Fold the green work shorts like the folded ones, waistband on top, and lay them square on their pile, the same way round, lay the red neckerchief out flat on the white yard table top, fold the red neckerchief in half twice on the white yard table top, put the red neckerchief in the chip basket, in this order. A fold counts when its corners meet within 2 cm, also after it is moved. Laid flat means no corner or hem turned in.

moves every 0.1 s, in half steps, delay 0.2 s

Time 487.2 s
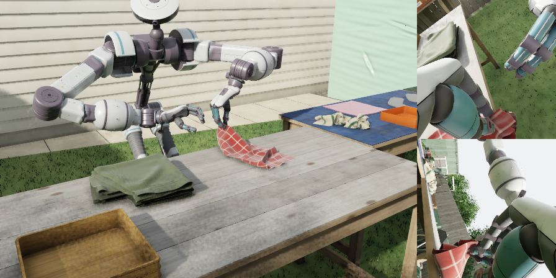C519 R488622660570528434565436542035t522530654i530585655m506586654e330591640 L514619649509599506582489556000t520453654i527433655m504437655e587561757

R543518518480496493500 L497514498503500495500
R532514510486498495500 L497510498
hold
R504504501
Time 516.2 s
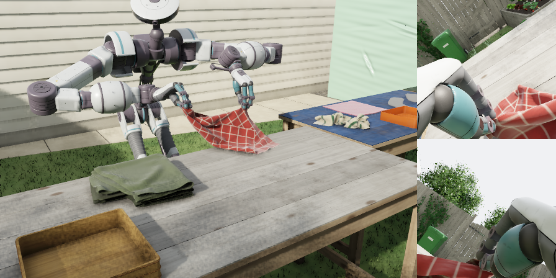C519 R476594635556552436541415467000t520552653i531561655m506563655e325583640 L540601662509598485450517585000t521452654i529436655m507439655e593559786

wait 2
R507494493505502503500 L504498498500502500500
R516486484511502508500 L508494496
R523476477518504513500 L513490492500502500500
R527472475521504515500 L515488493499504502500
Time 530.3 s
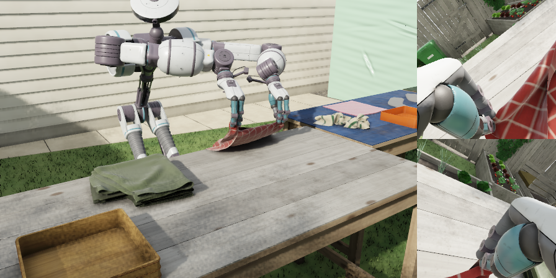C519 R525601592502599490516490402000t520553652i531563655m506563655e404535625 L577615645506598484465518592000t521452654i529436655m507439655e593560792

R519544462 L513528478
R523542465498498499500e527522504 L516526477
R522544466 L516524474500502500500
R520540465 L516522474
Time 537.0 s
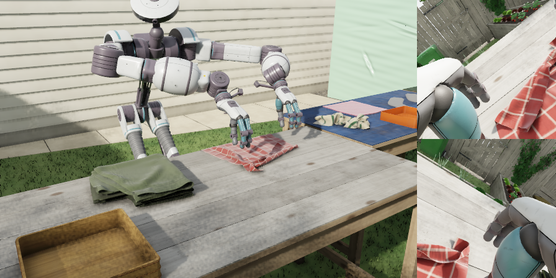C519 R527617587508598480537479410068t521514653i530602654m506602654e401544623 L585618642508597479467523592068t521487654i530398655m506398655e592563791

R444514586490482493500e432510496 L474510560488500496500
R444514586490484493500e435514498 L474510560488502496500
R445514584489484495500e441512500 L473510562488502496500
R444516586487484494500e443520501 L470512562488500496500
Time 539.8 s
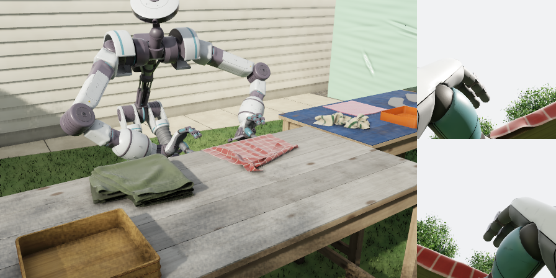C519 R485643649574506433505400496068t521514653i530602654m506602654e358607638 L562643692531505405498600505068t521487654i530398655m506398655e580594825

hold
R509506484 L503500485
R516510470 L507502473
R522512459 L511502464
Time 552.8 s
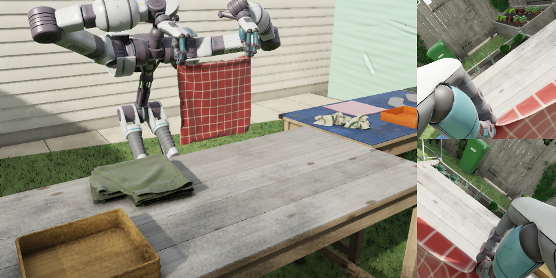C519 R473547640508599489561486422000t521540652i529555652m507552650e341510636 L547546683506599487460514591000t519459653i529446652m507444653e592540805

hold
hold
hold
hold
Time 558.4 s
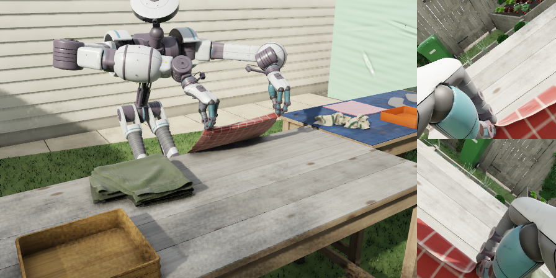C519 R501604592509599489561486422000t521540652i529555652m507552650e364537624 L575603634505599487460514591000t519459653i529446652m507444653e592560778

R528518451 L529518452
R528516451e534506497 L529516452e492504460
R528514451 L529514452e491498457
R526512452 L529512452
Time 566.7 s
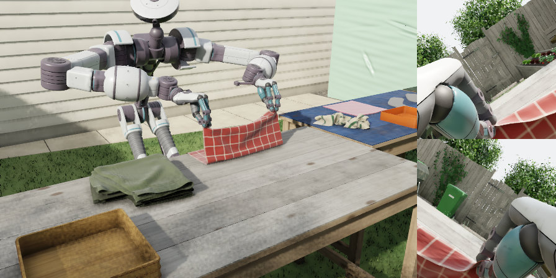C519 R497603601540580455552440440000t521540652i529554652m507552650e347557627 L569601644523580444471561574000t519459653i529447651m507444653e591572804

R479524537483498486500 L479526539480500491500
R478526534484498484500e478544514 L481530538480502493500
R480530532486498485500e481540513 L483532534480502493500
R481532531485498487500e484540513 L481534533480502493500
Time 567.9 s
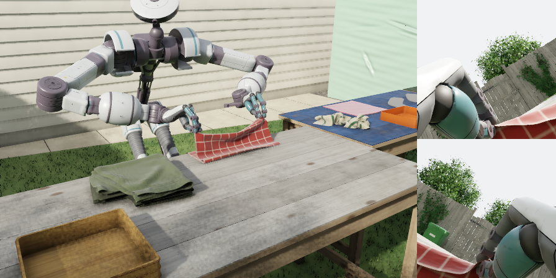C519 R487614617558554439537416461000t521540652i529554652m507552650e337578633 L559613662529554421482584550000t519459653i529447651m507444653e585583822

L500500500
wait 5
R503494495502500501500 L505494493502500501500
R506488487504500505500 L506488487504498501500e506488487
R509480480507500507500 L512480479508498503500e508484481
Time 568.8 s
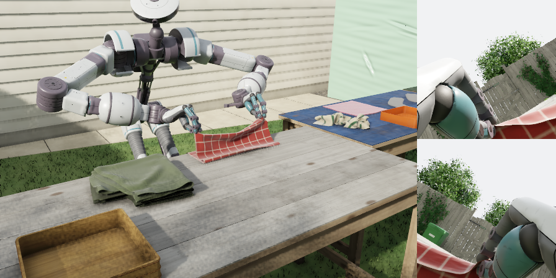C519 R487614617558553439536415461000t521540652i529554652m507552650e337578633 L559613662529554421482584550000t519459653i529447651m507444653e585583822

R513478475509502509500 L513478475511498505500
R515476472510502510500 L515476472513500506500
R517478473510500510500 L515474472514500505500
R516476470512500511500e513462489 L515476472515498506500
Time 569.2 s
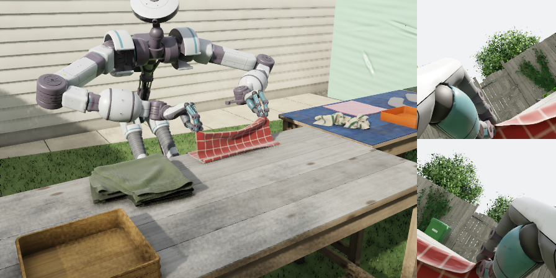C519 R489611614556558441540419458000t521540652i529554652m507552650e338574632 L561611658529558424479581554000t519459653i529447651m507444653e586581819

R516478470512502511500e516460487 L516476470515498506500
R516478470510502510500e518464488 L518480468513498506500
R516484470510502510500e517470490 L519482469511498505500
R516484467509502509500e519472491 L518484468511500505500
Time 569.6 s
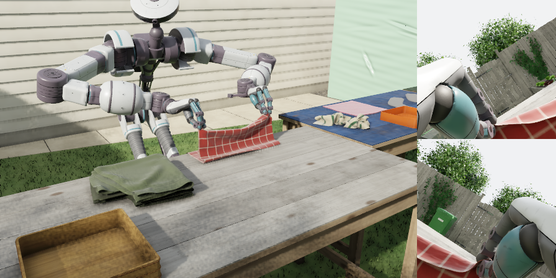C519 R492607608551566445545425451000t521540652i529555652m507552650e341567630 L564606652527567430476575562000t519459653i529447652m507444653e588578814

R516484467507500507500e513472492 L518484468510500503500
R518486468507500507500e517478493 L520486468509500504500
R519486467507502507500e519476491 L519486469509500504500
R517488473507502507500e520478492 L518488471509500504500
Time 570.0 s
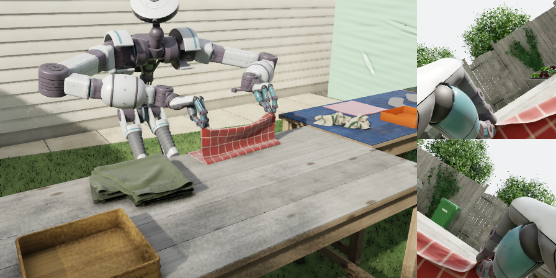C519 R495604602546573449549431446000t521541652i529555652m507552650e344562628 L568603646525572436473569567000t519458653i529447652m507444653e589576808

R512492479507502505500e512478494 L512492479508500503500
R501500498500500500500 L500500500498500499500
R487508518493498493500 L489510522491498496500
R480514532490498490500 L481516533487500494500
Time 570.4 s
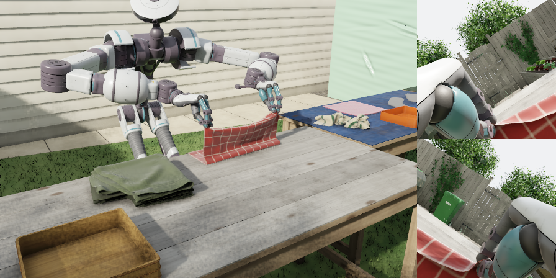C519 R499602597542577452551436443000t521541652i529555652m507552650e348557627 L571601641523577440472564572000t519458653i529446652m507443653e590574802

R480514532490498490500 L481514533487500494500
R484518530490498490500 L482518532489500495500
R485522528490498490500e484526508 L484522530486500495500
R484524530488500489500e484530508 L485524528485500494500
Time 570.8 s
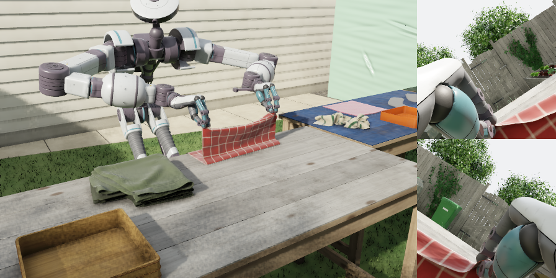C519 R496603601547572449549431447000t521541652i529555652m507552650e344562628 L568603646526572435474570567000t519458653i529447652m507444653e589577807

R482522529486500488500 L482526529485502494500
R483526527488498489500 L485528528485502494500
R484526526488498489500 L485528528485502494500e491516523
R485528524488498489500 L484528526485502494500e492514521
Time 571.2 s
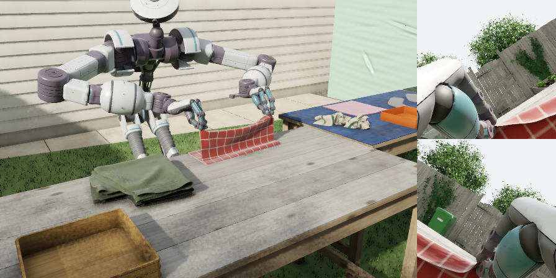C519 R493607607552564444544423453000t521540652i529554652m507552650e341569630 L565607651528564429477577560000t519458653i529447652m507444653e588581813

R485528524490500490500 L485528524486502495500
R488524521491500491500 L487526522488500496500
R491524520493498493500 L491524520491500496500
R492518514493498493500 L492518514492500497500
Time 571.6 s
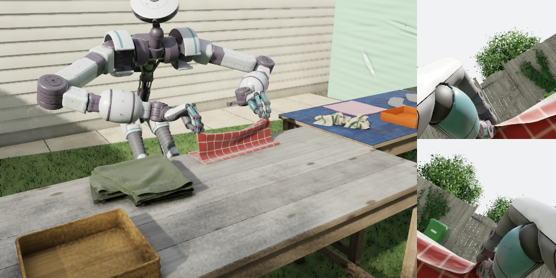C519 R490612611557556439538417460000t521540652i529554652m507552650e338576632 L562612656529555422480583552000t519458653i529447651m507444653e586584818

R493512510 L496512509494500498500
L497506505
R499502502
hold
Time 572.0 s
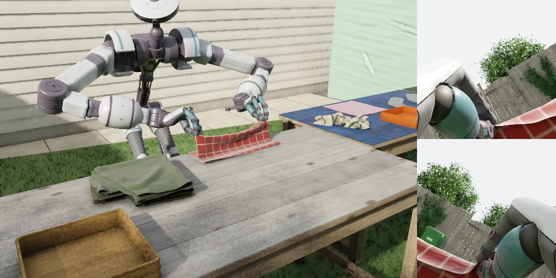C519 R488616615560550437535414464000t521540652i529554652m507552650e337581634 L560616660531550419482586547000t519458653i529447651m507444653e585586820

hold
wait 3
R503492495502500501500 L502494494503500500500
R506486492503500502500e505482493 L506486487506500502500
R509476484505502506500 L511474478509500504500
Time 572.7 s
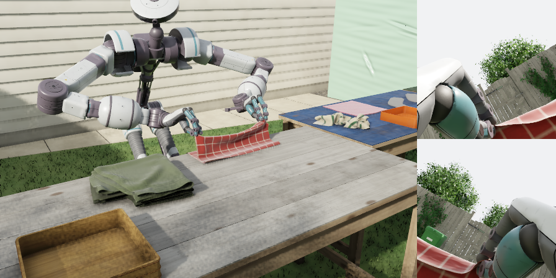C519 R488616615560550437535414464000t521540652i529554652m507552650e337581634 L560616660531550419482587547000t519458653i529447651m507444653e584586820

R510474483509502509500 L515470472511500505500
R512470479510502510500 L515468469512498504500
R513472478512500511500 L516468470514498505500
R513470475510502510500 L518470468514498505500
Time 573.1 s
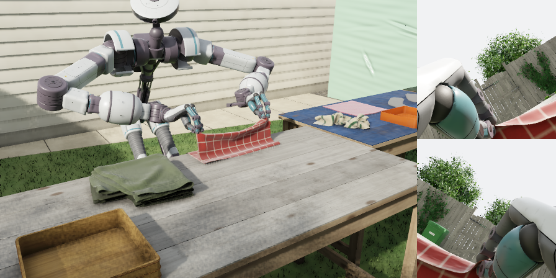C519 R490612612557556439538417459000t521540652i529554652m507552650e338577633 L563612655529556422480583552000t519458653i529447652m507444653e586584818

R513472475510502510500e511460488 L519472467515500506500e512476469
R514478473510502510500 L517476463514500505500e513476465
R516478470510502510500 L518476464514500505500e510480465
R516482467509502509500 L518482464512500504500e507488466
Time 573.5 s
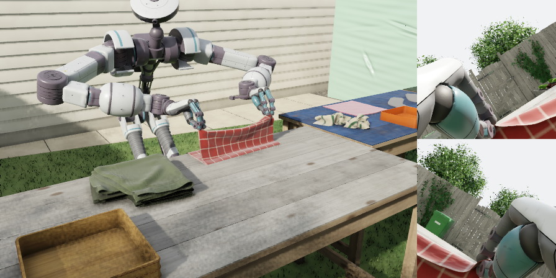C519 R492607607552564443543423453000t521541652i529555652m507552650e340570631 L566606649528564429477576560000t519458653i529447652m507443653e587581812

R516482467507500507500 L521484463509500504500e505490465
R516488467508500506500 L521486461508500503500e505490462
R516486467508502506500 L519486459509500504500
R517488466509502509500 L519486462511500505500
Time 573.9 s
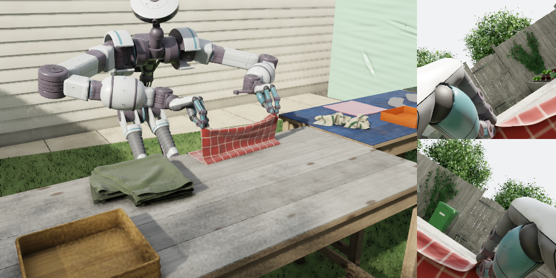C519 R495603601548570447547428449000t521541652i529555652m507552650e343564629 L570603642526570434475571566000t519458653i529446652m507443653e589578805

R515488469509502509500 L516488467511500505500
R502496487503500502500 L505496489502498501500
R491504509493498495500 L490506515492498497500
R483514524491498491500 L480514532489500495500
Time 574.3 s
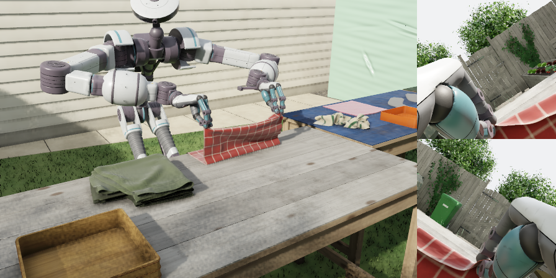C519 R498601595544575451550434444000t521541652i529555652m507552650e347559627 L573601634524575439473566570000t519458653i529446652m507443653e590576798

R480512528491500491500e481526509 L476512537489500495500
R480514528491500491500e480518508 L476516537489500495500
R483518527491498491500e481522509 L477520535489500495500
R482522529491498491500 L480522535489500495500
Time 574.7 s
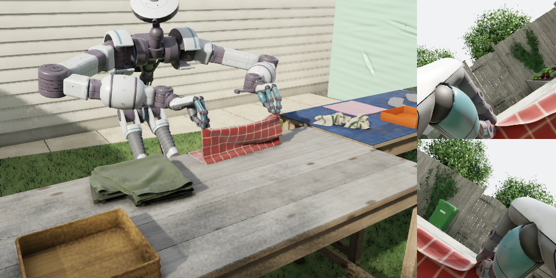C519 R495603599548570447547429448000t521541652i529555652m507552650e343563628 L569603640526570434474571565000t519458653i529446652m507443653e589579802

R480522528490498490500 L480524535486500495500
R481524531488498489500 L478528534485502494500e492514531
R482528529488498489500 L481530533485502494500e490516527
R484532530488498489500 L484532530486502495500
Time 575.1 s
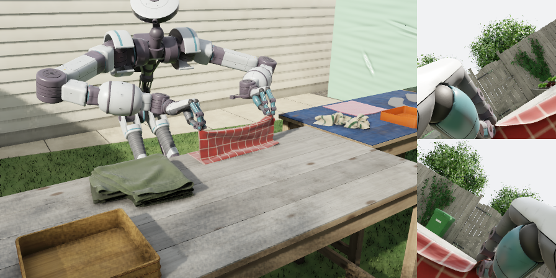C519 R491607604553563443543422453000t521540652i529554652m507552650e340568630 L565607647529563428477578559000t519458653i529447652m507443653e588582809

R483532527488500489500 L485534528486502495500
R486530527490500490500e494530508 L486530527487502494500
R487526522491500491500 L488526524489502495500
R491518516 L491520516492500497500
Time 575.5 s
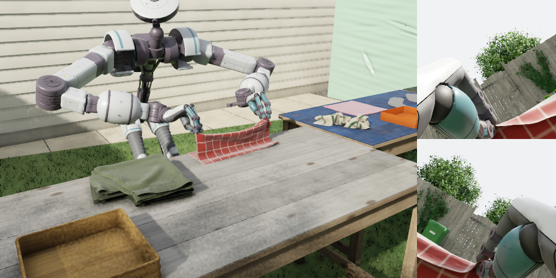C519 R488612610557554439537416460000t521540652i529554652m507552650e337576633 L562613653530555422481584551000t519458653i529447651m507443653e586586815

R493514510495500497500 L495516511496500499500
R498508506
L499504502
hold
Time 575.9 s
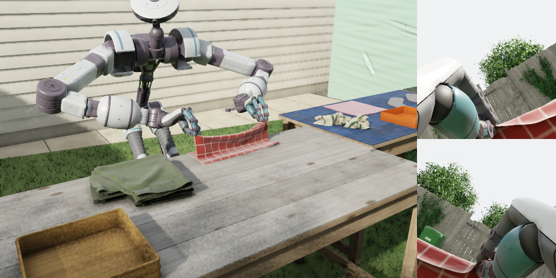C519 R486616613559550437534413464000t521540652i529554652m507552650e336580634 L560616656530550419483586547000t519458653i529447651m507443653e584589817

hold
hold
hold
L500500500498500499500
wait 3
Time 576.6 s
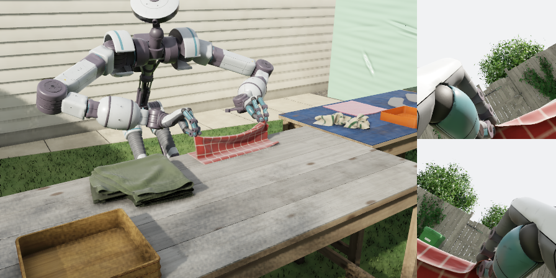C519 R487616613559550437534413464000t521540652i529554652m507552650e336581634 L560616656531550419483587547000t519458653i529447651m507443653e584589818

hold
R498502503 L497502508
R495506507500498497500 L492506514497500500500
R494510513496498495500 L488510521494500498500
R492512514495498494500 L485512524492502497500
R491514516495500494500 L486516527492502497500
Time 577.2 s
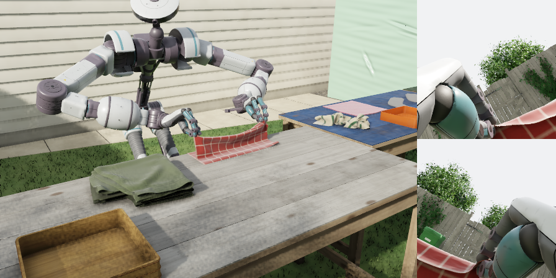C519 R486616614560549437534413464000t521540652i529554652m507552650e336581635 L560617658531549419483587546000t519458653i529447651m507443653e584589819

R492514514495500494500 L486516527492502497500
R491518516495498494500 L483518527492500497500
R491516516493498495500e499512504 L483516527491500496500e495502511
R491518516492498494500e502512504 L486518527490500497500
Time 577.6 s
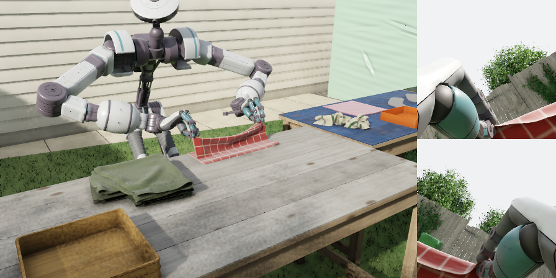C519 R485619617562544436530410468000t521540652i529554652m507552650e335585636 L557619663531544416485590542000t519458653i529447651m507443653e583590822

R490518517493498493500 L487518525490502497500
R490524517491498491500 L487524525490502497500
R489522519491500489500 L487522525486500495500
R489524519491498489500 L485524524485500494500
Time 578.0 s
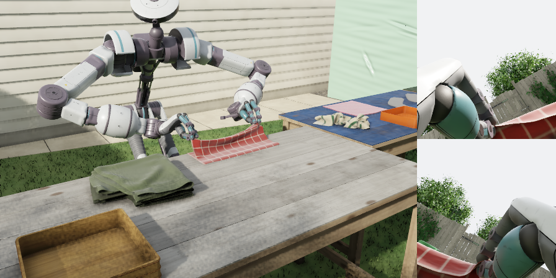C519 R483622620565539434527408473000t521540652i529554652m507552650e335587637 L554623668531538413487592536000t519458653i529447651m507443653e582591824

R489524519491498489500 L488526521485500494500
R490522517488498489500 L490524517486500495500
R491522516490500490500 L492522514486500495500
R494518513491500491500e509514501 L495518511491500496500
